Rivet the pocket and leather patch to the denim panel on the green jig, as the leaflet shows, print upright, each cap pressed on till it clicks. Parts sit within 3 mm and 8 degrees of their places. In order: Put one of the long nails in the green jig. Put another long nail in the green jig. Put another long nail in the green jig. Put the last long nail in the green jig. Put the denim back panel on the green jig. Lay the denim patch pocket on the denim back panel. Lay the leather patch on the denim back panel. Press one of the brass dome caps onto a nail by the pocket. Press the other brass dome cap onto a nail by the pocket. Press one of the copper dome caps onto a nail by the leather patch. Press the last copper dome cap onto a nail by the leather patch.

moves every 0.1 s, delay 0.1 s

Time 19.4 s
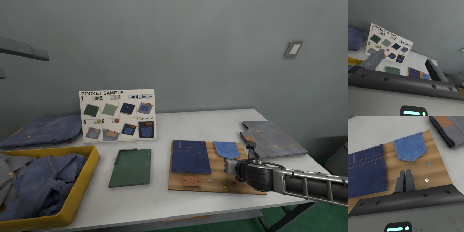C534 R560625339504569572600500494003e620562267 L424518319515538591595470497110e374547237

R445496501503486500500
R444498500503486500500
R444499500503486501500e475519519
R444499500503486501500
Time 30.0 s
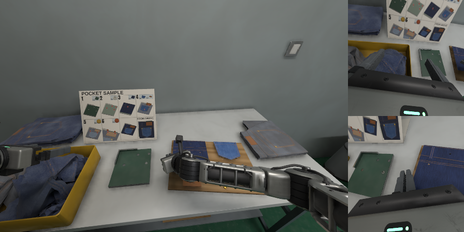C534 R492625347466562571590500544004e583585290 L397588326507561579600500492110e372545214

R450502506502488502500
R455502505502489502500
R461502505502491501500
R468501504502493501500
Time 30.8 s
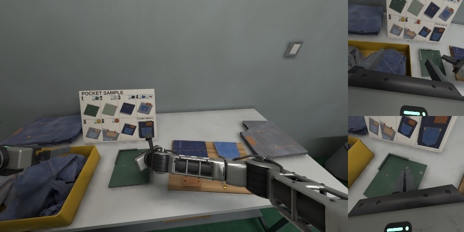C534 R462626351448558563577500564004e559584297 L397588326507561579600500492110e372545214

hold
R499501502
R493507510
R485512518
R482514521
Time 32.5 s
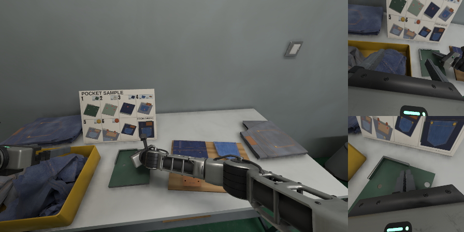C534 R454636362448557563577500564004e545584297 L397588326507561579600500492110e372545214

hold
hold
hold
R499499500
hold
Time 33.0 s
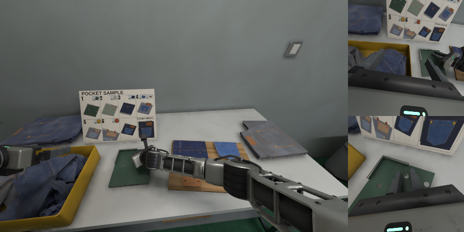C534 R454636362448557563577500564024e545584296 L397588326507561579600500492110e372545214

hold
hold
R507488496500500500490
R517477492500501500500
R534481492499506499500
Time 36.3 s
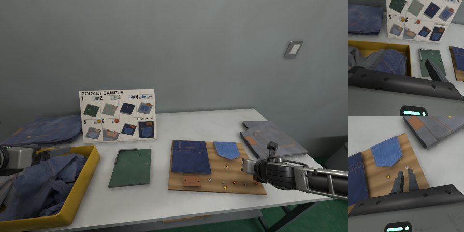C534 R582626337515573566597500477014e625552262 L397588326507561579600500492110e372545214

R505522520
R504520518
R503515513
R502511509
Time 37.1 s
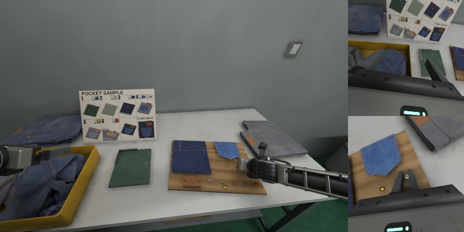C534 R585637347515573566597500477014e620561266 L397588326507561579600500492110e372545214

hold
hold
R500501500500500500497
hold
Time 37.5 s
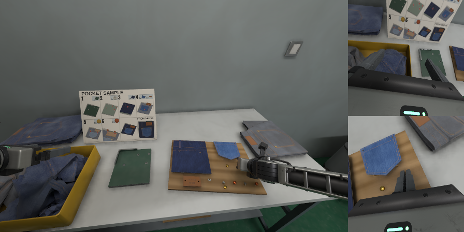C534 R585637347515573566597500477003e621561266 L397588326507561579600500492110e372545214

R500500500500500500504
R500498500
R498486501500500500497
R492474501500499500500
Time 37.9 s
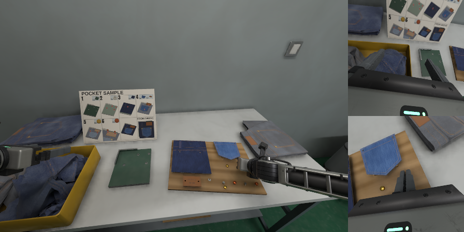C534 R585636347515573566597500477004e621561266 L397588326507561579600500492110e372545214

R476476502501495500500
R460485503503491500500
R451491503503488500500
R448493503503488500500
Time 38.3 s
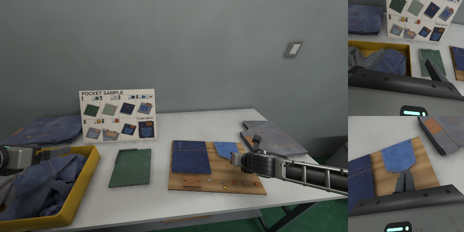C534 R572628347509571569599501487003e620560268 L397588326507561579600500492110e372545214

R447494504503488500500
R446495503503488500500
R446496503503488500500
R447497502503488500500
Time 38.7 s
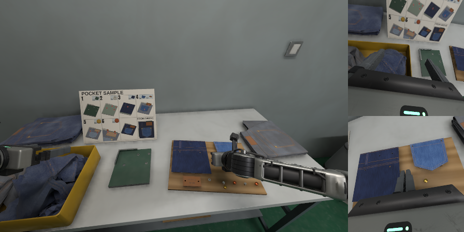C534 R548625349496568573600500505003e613569274 L397588326507561579600500492110e372545214

R447498503503488501500
R446499503503488501500
R446500502503488501500
R446500502503488501500
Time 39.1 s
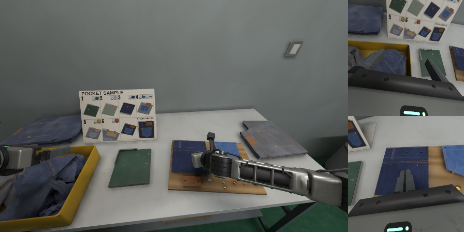C534 R525624350482565574597500523003e602577282 L397588326507561579600500492110e372545214

R447501502503488501500
R447501502503488502500
R447502501502488502500
R448502501502488501500
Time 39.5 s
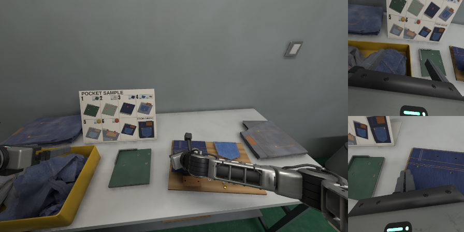C534 R501625351468561572591501541003e588582288 L397588326507561579600500492110e372545214

R452502501503489501500
R458502501502491501500
R466502501501492501500
R474501500501494501500
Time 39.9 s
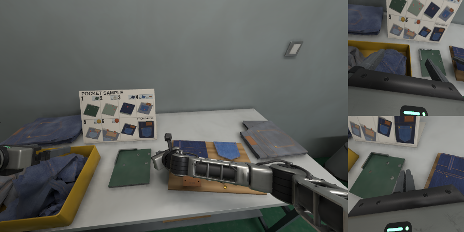C534 R481626352456558568584500554003e575585293 L397588326507561579600500492110e372545214

R486500500501497501500
R496500500
hold
hold
hold
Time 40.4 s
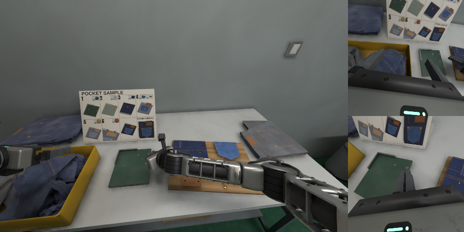C534 R475626352453557567582500558003e570585295 L397588326507561579600500492110e372545214

R493506510
R486513521
R483514523
R486513520
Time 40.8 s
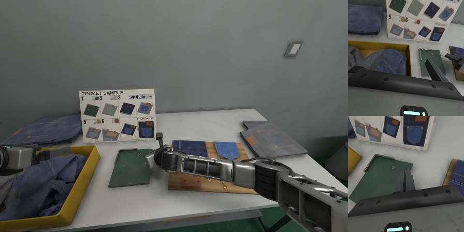C534 R471630358453557567582500557003e565585296 L397588326507561579600500492110e372545214

R490512514
R495511508
R498509503
R499506500
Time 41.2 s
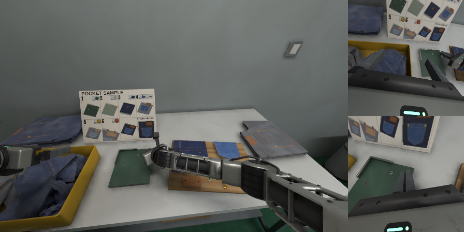C534 R468635363453557567582500557003e557585297 L397588326507561579600500492110e372545214

R500503499
R501501499
hold
R501501499
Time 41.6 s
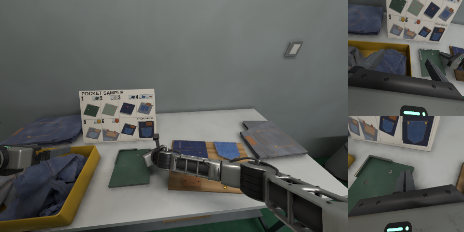C534 R468636363453557567582500558003e556585296 L397588326507561579600500492110e372545214

hold
hold
hold
R501501500500500500521
hold
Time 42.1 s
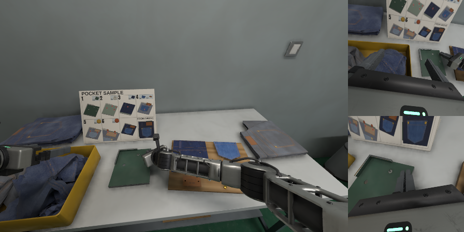C534 R468636363453557567582500558005e557586296 L397588326507561579600500492110e372545214

hold
R499499500
hold
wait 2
R506487495500500500490
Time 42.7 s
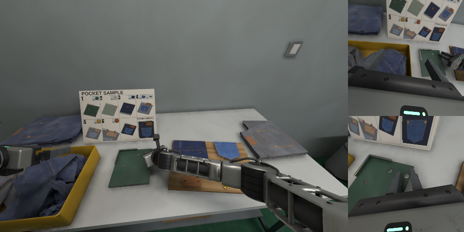C534 R468636363453557567582500557024e557586296 L397588326507561579600500492110e372545214

R515477489499500499500
R529480483498500498500
R540488477497501498500
R545492475497501498500
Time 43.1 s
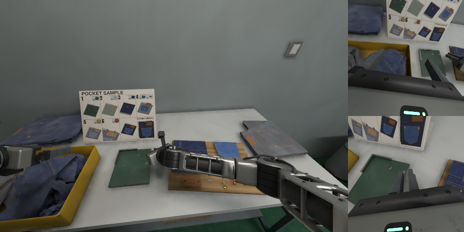C534 R477628357454559566582500557014e567583297 L397588326507561579600500492110e372545214

R546492475497501498500
R546494475497501498500
R546496475496501498500
R547497475496501498500
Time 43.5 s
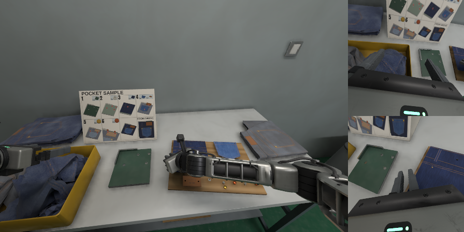C534 R497625346457563564583500556014e587580292 L397588326507561579600500492110e372545214

R547499474497501498500
R547500474497501498500
R547501474496501498500
R547502474496501498500
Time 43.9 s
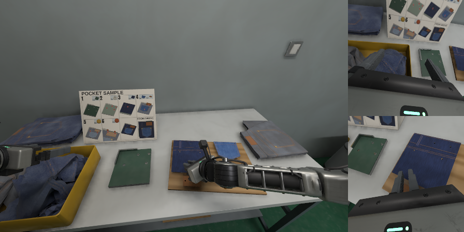C534 R518624335459567562584500555014e605572282 L397588326507561579600500492110e372545214

R545502475497501498500
R541502478497501498500
R537502480497501498500
R530502483498501498500
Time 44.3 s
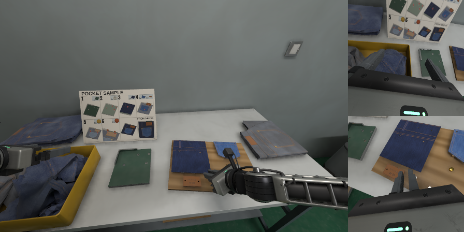C534 R537625324462572559584500554014e619560270 L397588326507561579600500492110e372545214

R522502488
R512501494
R504501498499500500500
hold
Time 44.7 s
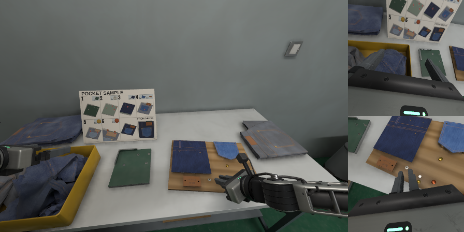C534 R545626320464573558585500553014e624553263 L397588326507561579600500492110e372545214

hold
R495509508
R490519516
R489522518
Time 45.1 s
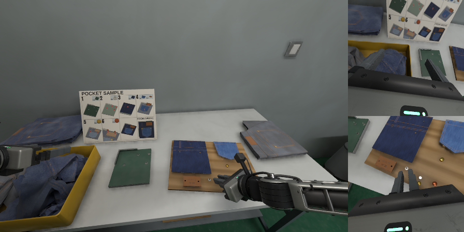C534 R543629322464573558585500553014e623554265 L397588326507561579600500492110e372545214

R490520515
R493515511
R495511508
R497506504
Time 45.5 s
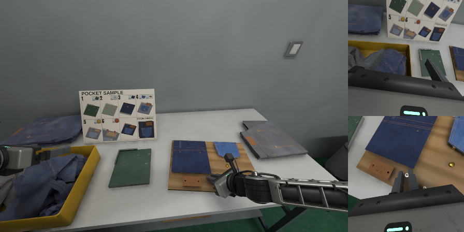C534 R539636328464573558585500553014e618563270 L397588326507561579600500492110e372545214

hold
hold
R501500500500500500493
hold
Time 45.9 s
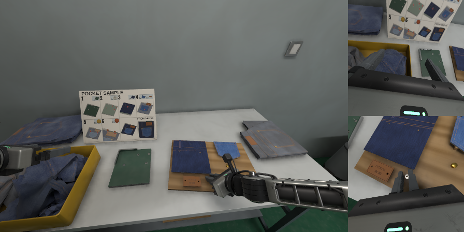C534 R539637329464573558585500553013e617564271 L397588326507561579600500492110e372545214

R500500500
hold
R499497500
R497485500
R491473501
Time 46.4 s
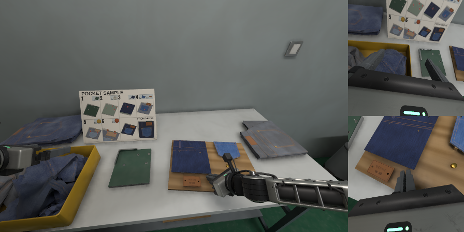C534 R539636329464573558585500553004e617564271 L397588326507561579600500492110e372545214

R473475503502498501500
R455484505503496502500
R446490506503495502500
R445492505503495502500
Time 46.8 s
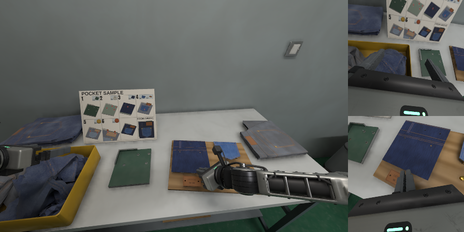C534 R524627330460571558583500556004e614566275 L397588326507561579600500492110e372545214

R446493505503495502500
R446495505503495502500
R445497505503495503500
R446499504503496503500
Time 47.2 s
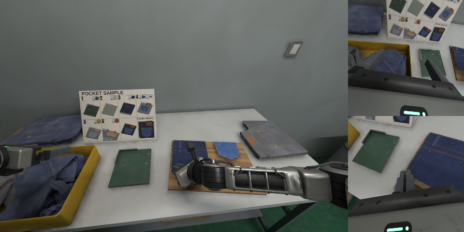C534 R500624333453567558578500563004e598576286 L397588326507561579600500492110e372545214

R446500504503496502500
R446500504503495502500
R446501504503495503500
R447502505503495503500
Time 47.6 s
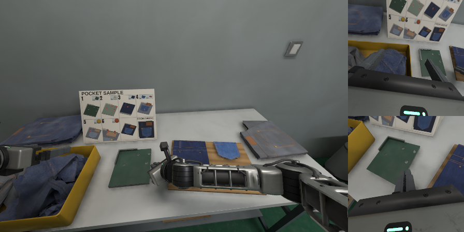C534 R476624335447562557574500568004e579583293 L397588326507561579600500492110e372545214

R451502504502496503500e458508503
R456503503502496502500e462506500
R465503503502497502500
R474502503502498502500
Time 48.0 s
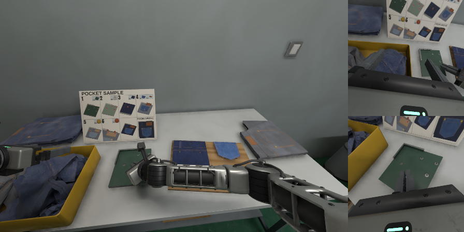C534 R455626336442559556569500572004e560586295 L397588326507561579600500492110e372545214

R486501501
R496500500500499500500
hold
hold
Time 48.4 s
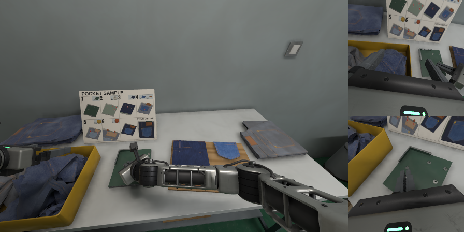C534 R450626337440557556568500573004e553586295 L397588326507561579600500492110e372545214

R491507509
R482513517
R479514519
R482513517
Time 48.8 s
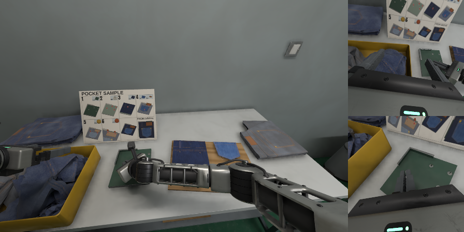C534 R445630342440558556568500573004e549586295 L397588326507561579600500492110e372545214

R488512512
R494512506
R498509502
R499506500
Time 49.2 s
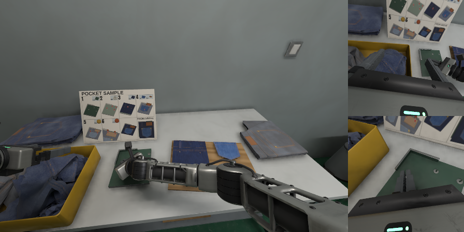C534 R440635346440558556568500573004e540585294 L397588326507561579600500492110e372545214

hold
R501501499
hold
R501501499
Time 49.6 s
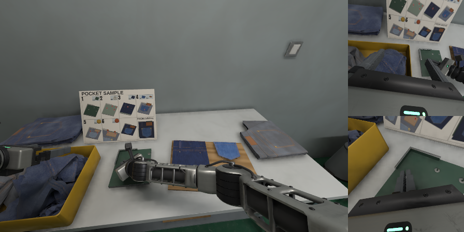C534 R440636346440557556568500573004e539585294 L397588326507561579600500492110e372545214

hold
hold
R501500500
hold
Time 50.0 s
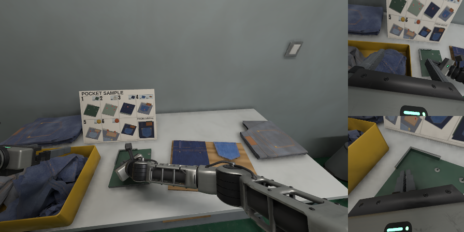C534 R440636346440557556568500573004e539586294 L397588326507561579600500492110e372545214

R501500500500500500520
hold
hold
hold
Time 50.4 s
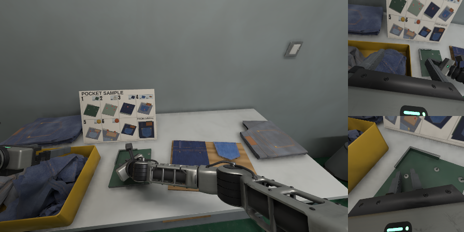C534 R441636346440557556568500573024e540586294 L397588326507561579600500492110e372545214

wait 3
R506489498500500500512 L514504504500500499460
R514479496500501500500 L530509508499500499460
R527481498499506501500 L541511510499500498460
R539489501497510502500 L545512512500500497466e515549525
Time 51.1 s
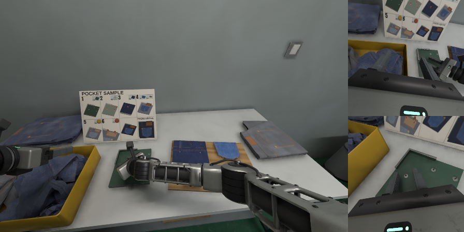C534 R444632345440557556568500573036e545585295 L404590327507562578600499492070e373552217

R546493503497512502500 L547514512500500497500
R548493503497513502500 L548515512499499498500
R548493503497513502500 L548515512499499498500
R549495503497512501500 L547515511500500497500
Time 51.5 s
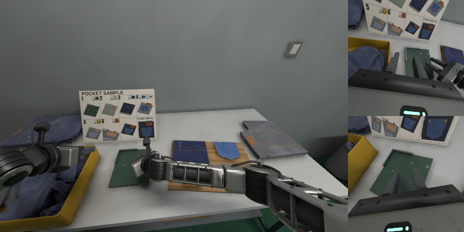C534 R463627345449558563580505560036e561587294 L424596332509562578600495492036e381572229

R550496503497512501500e535503488 L546516511500500497500
R550496503498513502500e534502487 L547516512499499497500
R550498503498513502500e533499487 L547516512499499497500
R549499503498512502500 L546517511499500497500
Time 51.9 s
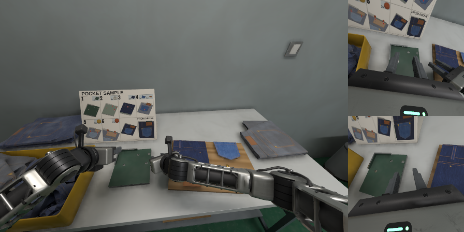C534 R484625347460560569589509544036e576588290 L445603338512563577599490493036e394586241

R549500503498512502500 L546518511
R550500503498513502500 L546518511500500498500e538519517
R549500502498512503500 L546518511500500497500e539517514
R549501502498512503500 L546519511499500497500e538513513
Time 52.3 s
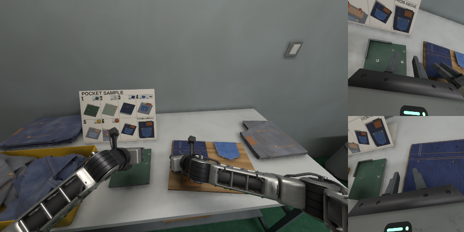C534 R506624348471561574596513526036e590586283 L466611343514563577599487494036e410595250

R549501502498512502500 L545519511499499497500
R548502502498512502500 L544519510500499497500
R543502502499511502500 L540517509500500497500
R538502501499510502500 L535515509
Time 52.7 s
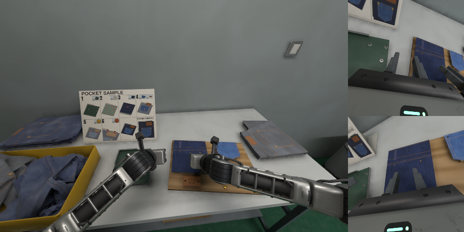C534 R528625348482562576598518508036e603581277 L486619348516563576598482495036e427599256

R530501501499508502500 L528513507500500498500
R523501501499506501500 L522510505
R513501500 L512505502
R505500500500501500500 L503501501
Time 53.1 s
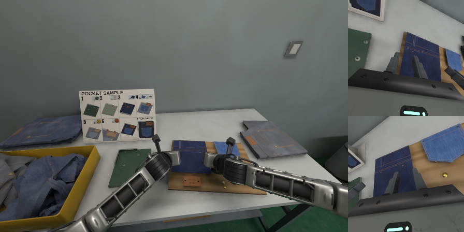C534 R542625349490563577598521496036e609576272 L499625351517563576598480495036e438600259

hold
hold
hold
hold
R498508508 L502508507
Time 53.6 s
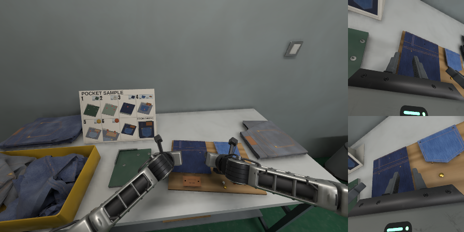C534 R543625349491563577598521495036e610576272 L500625351517563576598479495036e439600259

R497516517 L504516515499500500500
R496518520 L505519518
R497516518 L505517516
R498513514 L504514513
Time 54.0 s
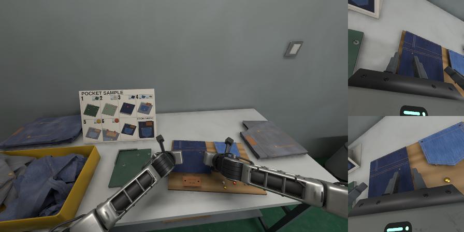C534 R542631355491563577598521495036e606579274 L501631356517563575598479495036e442598262

R498510510 L504510510
R497506505 L504505506
R496502502 L504501501
R496500500 L504500499
